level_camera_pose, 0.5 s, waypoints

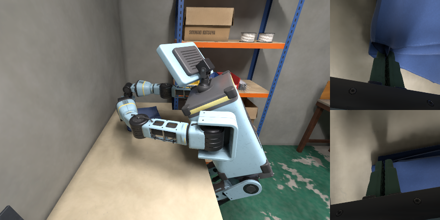R -310 617 1246, -13 97 22, 95 7 29, 3. L -242 621 989, 6 97 24, 95 -13 28, 3. Base. Camera 676, 1 45 89, 100 -1 0
R422654561487597522595507529003 L440655497506597524595487528003 B500500500

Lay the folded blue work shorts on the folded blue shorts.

R422654561486597522595507529000 L438655497508597525594485529000
